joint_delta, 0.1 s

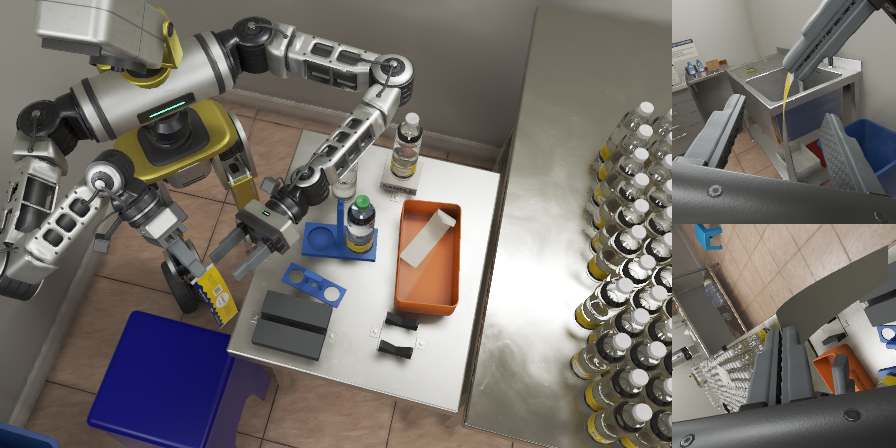R joints 89 31 -48 116 62 -101 -39, 476 -80 385, 72 26 -64, -60 -22 -77, 1. L joints 93 45 -90 111 -16 5 -96, 480 -29 355, 34 -94 0, -85 -31 -42, 60. Torso joints 479. Base. Camera 932 -62 1393, -38 20 -90, 47 88 0

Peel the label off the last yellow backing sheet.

R500500500500500500500499 L506451492470497480506500
